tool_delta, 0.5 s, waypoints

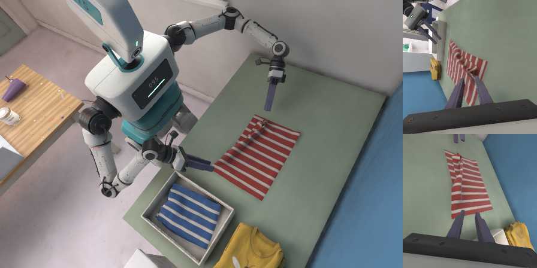R -153 920 379, 74 67 -4, 40 -49 -77, 32. L 121 931 645, -29 61 -73, 2 77 64, 32. Base. Camera 1004, -17 85 50, 98 20 0

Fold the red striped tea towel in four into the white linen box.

R512522471514496543508 L502492459488479513508 B500500500
